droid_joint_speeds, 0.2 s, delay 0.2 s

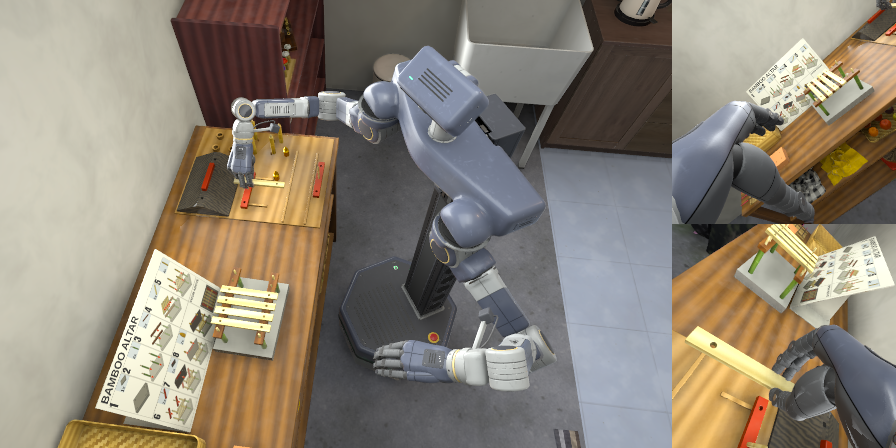R joints 76 61 -68 81 91 -87 -61, 460 -368 169, 0 1 -100, 51 86 1, 15, tips 15 31 124, 24 61 126, 6 61 125, -10 42 56, -22 42 51. L joints 100 70 -38 101 113 -104 -31, 313 408 395, 19 -15 -97, -77 60 -24, 96, tips 15 12 123, 21 -106 124, 4 -106 125, -13 -107 122, -28 -104 102. Torso joints 623. Base. Camera 550 594 1374, -20 -49 -85, -92 38 0

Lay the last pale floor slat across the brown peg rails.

[-0.51, 0.03, 0.04, 0.18, -0.21, 0.22, 0.64, 1.00, 0.000, 0.000, 0.000, 0.000, 0.000, 0.000, 0.000, 0.000, 0.000, 0.000, 0.000, 0.000, 0.000, 0.000, 0.000, 0.00, 0.00, 0.00, 0.00, 0.00, 0.00, 0.00, 0.00, 0.000, 0.000, 0.000, 0.000, 0.000, 0.000, 0.000, 0.000, 0.000, 0.000, 0.000, 0.000, 0.000, 0.000, 0.000, 0.000, 0.000, 0.000, 0.00]
